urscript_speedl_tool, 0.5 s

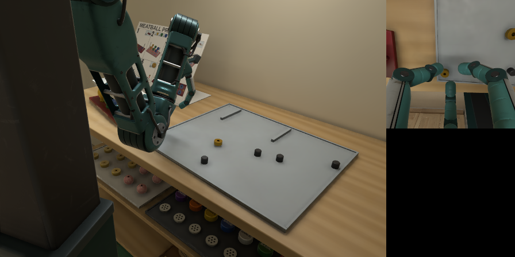R -45 347 819, -2 100 5, 30 5 -95, 28, tips 0 -22 152, 20 11 152, -20 11 152. Base. Camera 468, 2 47 88, 100 -3 0

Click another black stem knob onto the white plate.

speedl(in_tool([0.063, 0.220, 0.047, -0.05, 0.03, 0.71]), a=5)
rq_move(206)
set_thumb([0.000, 0.000, 0.000])
set_index([0.000, 0.000, 0.000])
set_middle([0.000, 0.000, 0.000])
set_base([0.000, 0.000, 0.000])
